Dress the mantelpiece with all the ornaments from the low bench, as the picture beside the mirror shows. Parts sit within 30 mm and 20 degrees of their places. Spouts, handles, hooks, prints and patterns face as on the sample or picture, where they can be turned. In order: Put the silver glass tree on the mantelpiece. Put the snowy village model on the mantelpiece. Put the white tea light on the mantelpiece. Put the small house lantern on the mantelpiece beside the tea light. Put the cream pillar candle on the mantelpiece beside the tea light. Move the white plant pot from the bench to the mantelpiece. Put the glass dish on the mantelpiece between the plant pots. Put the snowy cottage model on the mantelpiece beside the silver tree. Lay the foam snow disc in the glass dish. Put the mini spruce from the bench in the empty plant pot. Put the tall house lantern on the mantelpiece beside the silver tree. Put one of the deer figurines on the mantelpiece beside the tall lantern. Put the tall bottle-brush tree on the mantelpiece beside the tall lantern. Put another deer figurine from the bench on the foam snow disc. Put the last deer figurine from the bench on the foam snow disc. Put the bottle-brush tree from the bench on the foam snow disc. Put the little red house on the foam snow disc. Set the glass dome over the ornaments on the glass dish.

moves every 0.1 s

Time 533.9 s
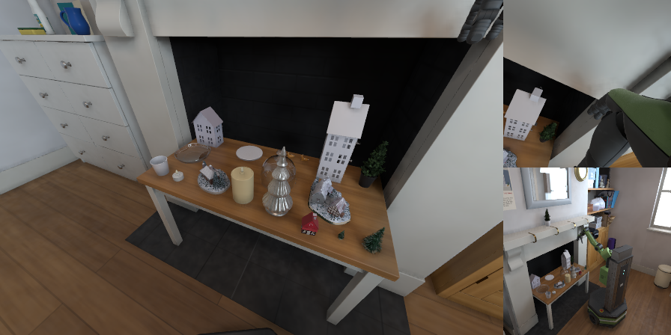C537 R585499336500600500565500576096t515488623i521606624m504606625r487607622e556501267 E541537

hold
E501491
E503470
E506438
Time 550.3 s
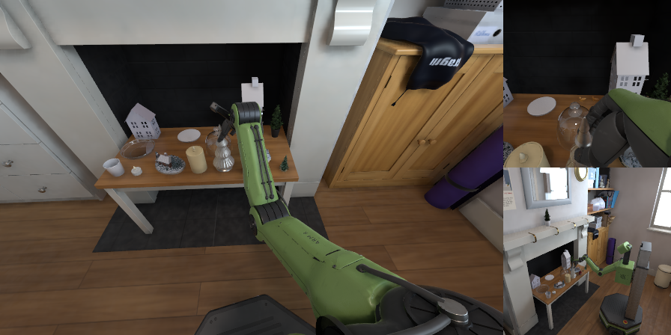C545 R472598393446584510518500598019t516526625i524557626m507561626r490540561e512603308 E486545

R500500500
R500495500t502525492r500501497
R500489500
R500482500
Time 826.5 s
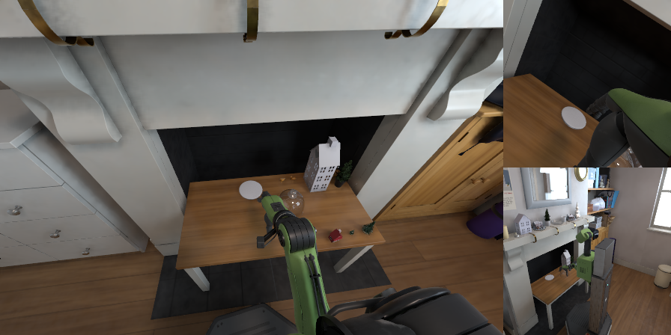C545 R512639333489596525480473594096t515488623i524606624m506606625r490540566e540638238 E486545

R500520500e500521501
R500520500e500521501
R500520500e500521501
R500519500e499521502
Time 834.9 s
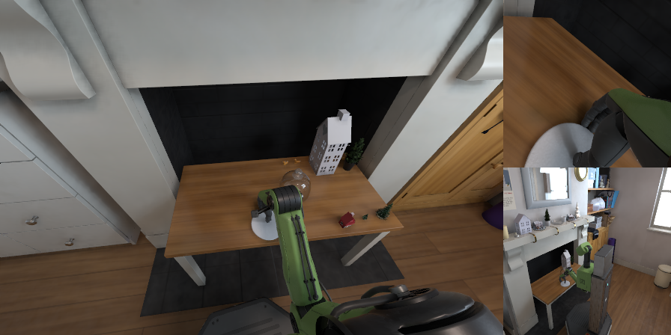C545 R513646337502600492476508597041t515519624i524575625m506575625r490540566e536637262 E486545

R506502478
R504502482
R503502486
R503502490
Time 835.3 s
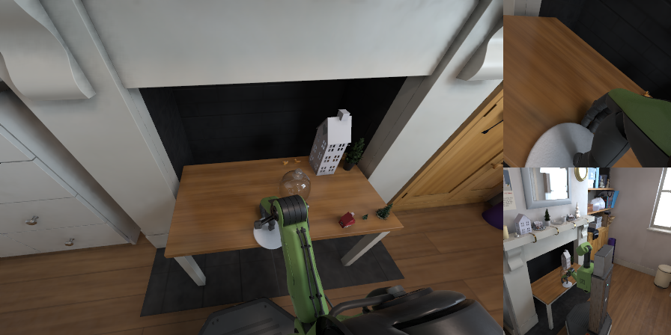C545 R515646330502600492476508597040t515519624i524575625m506575625r490540566e538638255 E486545

R502503494
R501504497i499499500
Rt500500501
hold
R500504499i500499501
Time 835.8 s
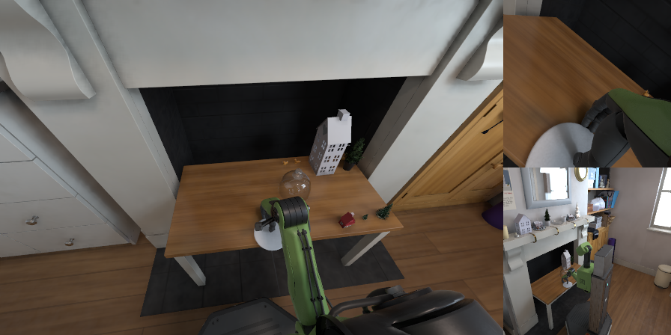C545 R515646330502600492476508597040t515519624i523574625m506575625r490540566e538638254 E486545

Rm501499499
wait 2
R501503499
R500497500i500500499
R500489501m499500501
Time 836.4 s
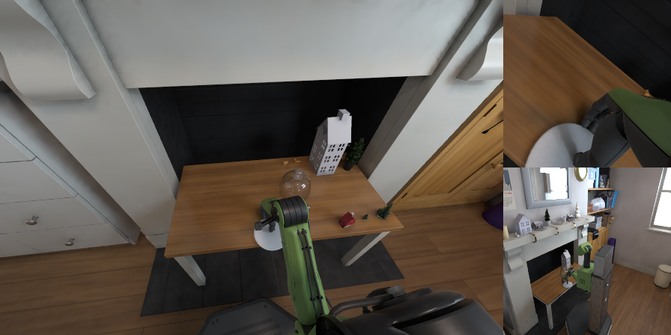C545 R515646329502600491476509597039t515519625i523574626m507574624r490540566e538638254 E486545

R500483501
R500481501
R499477502501500500500
R499476503
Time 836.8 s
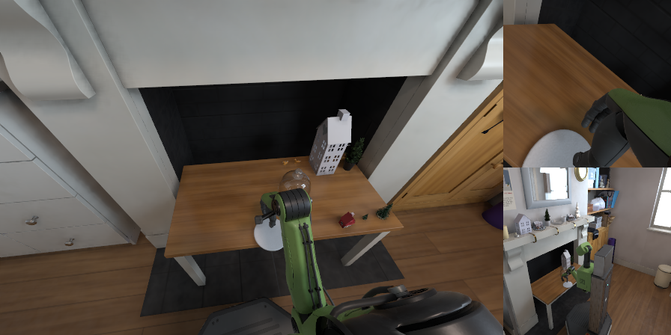C545 R515637330502600492476508597040t515519625i523574625m506574625r490540566e537637261 E486545

R498488505500499500500
R497501506499499500500
hold
R500501501
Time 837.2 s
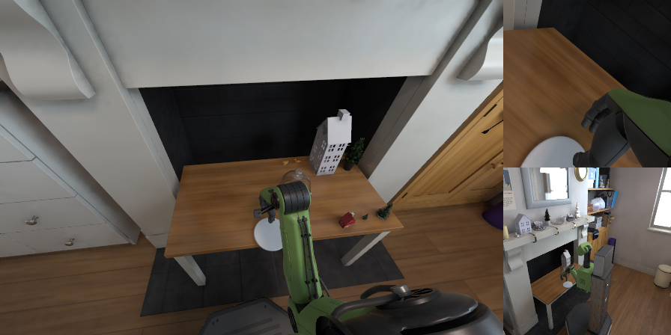C545 R514635332502600492475509597040t515519625i523574625m506574625r490540566e535636264 E486545

hold
R500501500
R500502500
R500511499499500500500
R501520498
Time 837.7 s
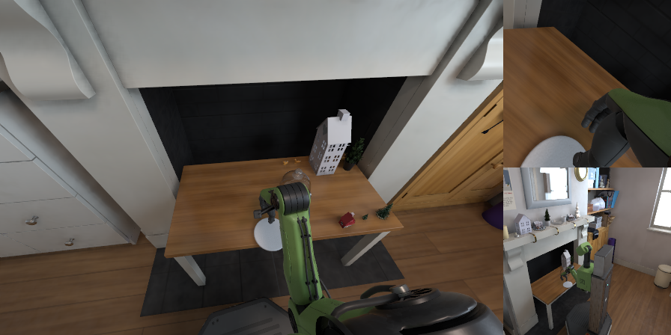C545 R514637332502600491475509596040t515519625i523574625m506574625r490540566e536636263 E486545

R501521498
R500517499
R500514500
R500511499
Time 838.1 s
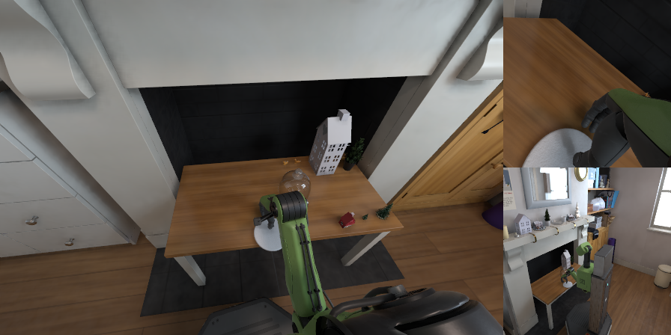C545 R514645331502600491475509596040t515519625i523574625m506574625r490540566e537637257 E486545

R501505497
R501502496
R502502495
R502502494
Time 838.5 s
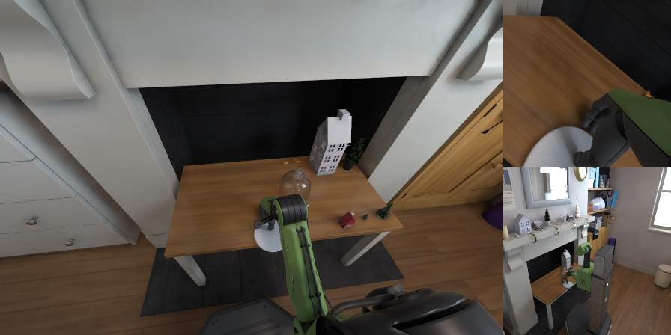C545 R515646330502600491475509596039t515520625i523574625m506574625r490540566e538638255 E486545

R501503496t500499500
R501504499t500498500
hold
Rt500498500
R500503499
Rt500498500
hold
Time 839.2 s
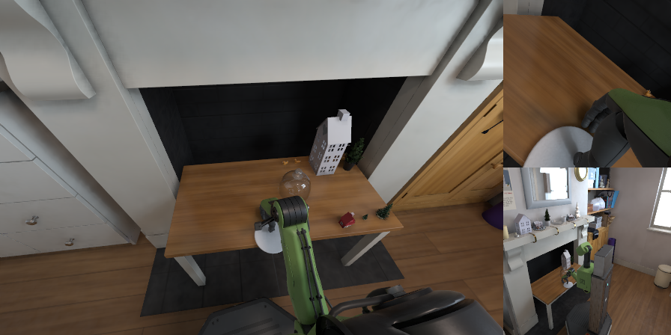C545 R515646329502600491475510596039t515520624i523574625m506574625r490540566e538638254 E486545

hold
R501502500
R501497500
R500490500t500497501
R500484501t500499500
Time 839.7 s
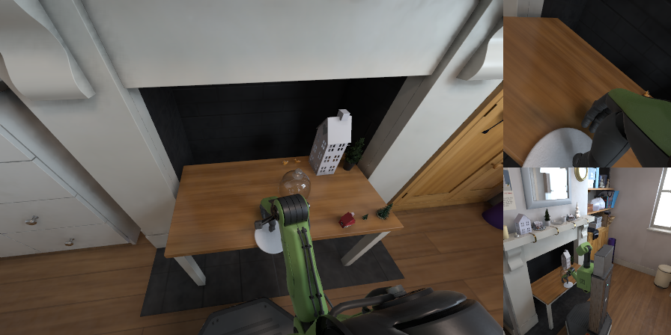C545 R515643329502600491475509596041t515517625i523574625m506574625r490540566e538638255 E486545

R500481501t500501500
R500480501
R500481501
R500488501
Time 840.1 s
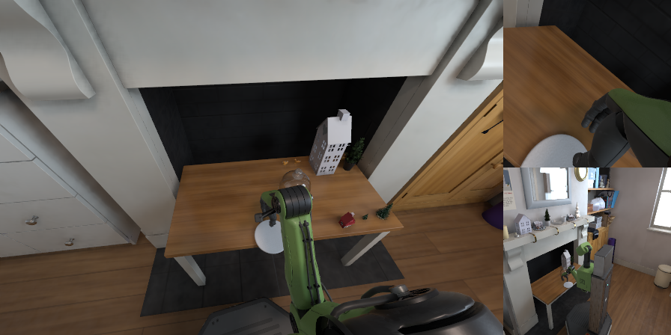C545 R515635330502600491475509597040t515519624i523574625m506574625r490540566e536637262 E486545

hold
hold
hold
B496500497
B484500487
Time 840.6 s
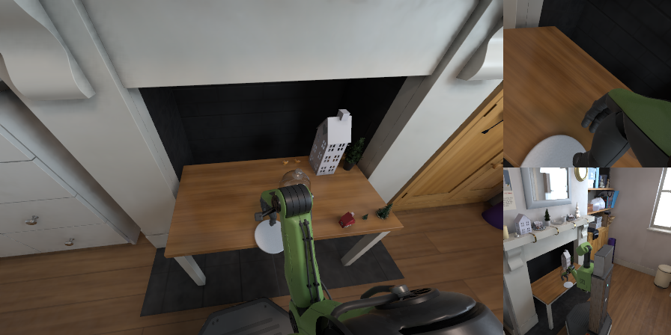C545 R515635329502600491475510596040t515519624i523574625m506574625r490540566e536636262 E486545

B468501472
B455502458
B450502454
B452502458
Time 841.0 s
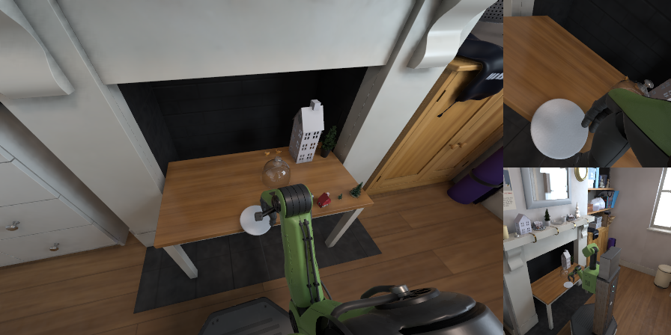C545 R515635330502600491475509596040t515519624i523574625m506574625r490540566e536636263 E486545

R500500500500500500500 B460502465
B475501477
R500501501 B489501493
R499502502 B488501506
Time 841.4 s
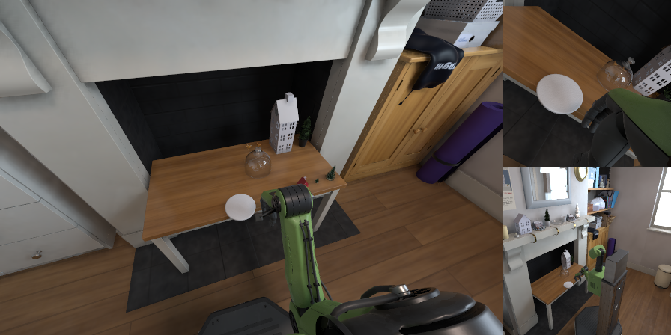C545 R515635330502600491476509597040t515519624i523574625m506574625r490540566e536636263 E486545

B474500516
B458500522
B450499523
R500499500 B450499523
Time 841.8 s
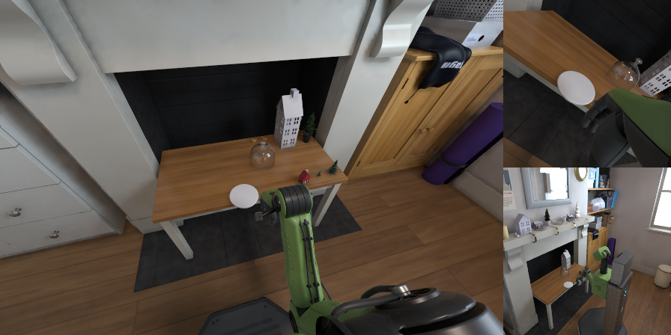C545 R515635330502600491475510596040t515519624i523574625m506574625r490540566e536636263 E486545

B457500520
B470500513
R500501501 B487500508
hold
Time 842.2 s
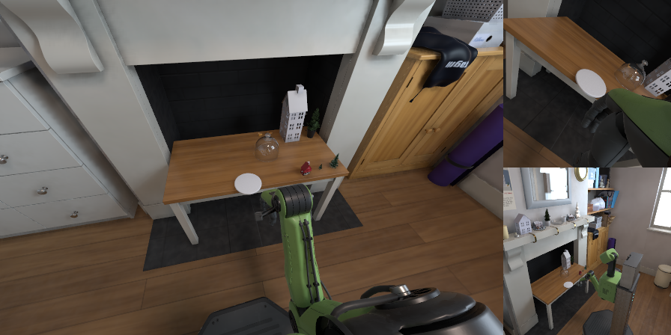C545 R515635330502600491475509597040t515519624i523574625m506574625r490540566e536636264 E486545

hold
hold
hold
hold
